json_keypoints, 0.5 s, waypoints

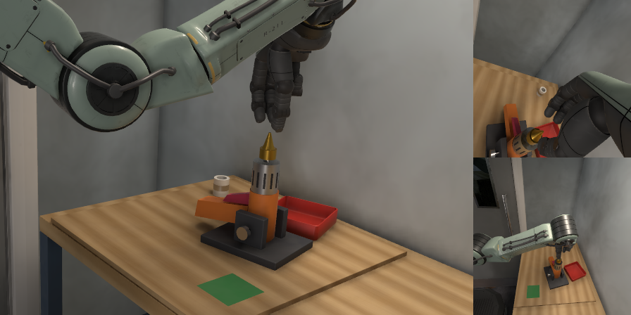R 741 -35 234, 0 0 -100, 48 88 0, 34, tips 19 30 148, 31 83 150, 8 83 149, -14 48 80. Camera 24 -684 450, 68 68 -29, 72 -69 8
{"arm": {"points": [741.3, -35.2, 354.1, 728.5, -58.7, 234.0, 754.3, -11.2, 234.2], "thumb": [19.1, 29.7, 148.5], "index": [30.7, 82.9, 149.6], "middle": [8.5, 82.8, 149.5], "ring": [-13.5, 48.3, 79.8]}}

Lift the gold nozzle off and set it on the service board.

{"arm": {"points": [742.0, -34.6, 311.4, 730.6, -55.5, 191.4, 753.6, -13.3, 191.5], "thumb": [19.1, 34.2, 148.5], "index": [30.7, 79.9, 149.6], "middle": [8.4, 79.3, 149.5], "ring": [-13.6, 48.4, 80.1]}}
